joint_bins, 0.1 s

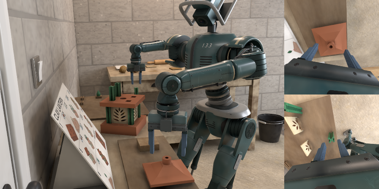R joints 86 135 -88 130 91 -86 -72, 144 -509 121, 1 -1 -100, -92 39 -1, 38. L joints 94 41 -102 59 -82 83 -120, 590 350 104, 1 0 -100, -68 73 -1, 84. Torso joints 394. Base. Camera 1089 965 479, -54 -81 -24, -83 56 -3

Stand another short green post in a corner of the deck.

128 128 126 128 127 129 128 88 128 128 128 128 128 128 128 196 128 128 128 128
